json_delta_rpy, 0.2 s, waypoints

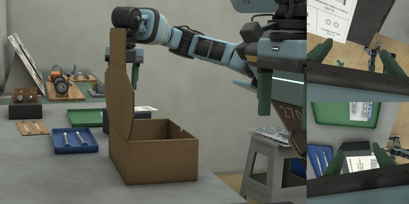R 480 -413 134, 5 0 -100, -98 -18 -5, 66. L 446 375 180, 0 0 -100, 0 -100 0, 110. Base. Camera 920 1035 320, -35 -93 -15, -94 35 1

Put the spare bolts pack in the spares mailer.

{"right": {"position": {"x": -3.5, "y": -47.6, "z": -22.0}, "rotation": {"roll": -0.1, "pitch": 1.6, "yaw": -8.5}}, "left": {"position": {"x": 0.1, "y": 0.0, "z": 0.0}}, "base": {"forward": -0.2, "left": 0.1, "turn_left": 0.0}}
